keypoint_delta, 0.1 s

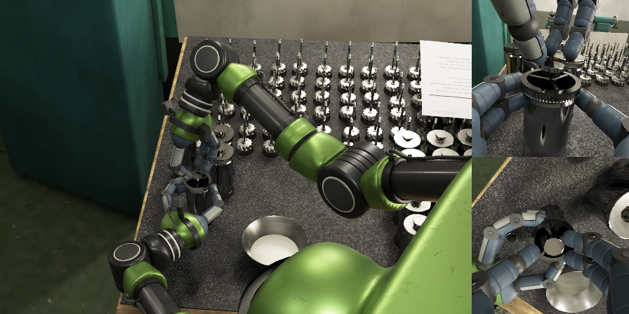R -98 1009 1058, 0 100 0, 69 0 73, 23, tips 0 -19 144, 12 20 146, -12 21 146. L -94 1058 1053, 19 2 98, 98 0 -19, 45, tips 0 30 145, 12 -33 146, -12 -31 147. Camera 1157, -1 68 73, 100 1 0

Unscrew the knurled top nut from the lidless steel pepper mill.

R500499500496499499505499503t500497501i500500500m500500500 L500502501487501502516501496t500474490i500524493m500524493
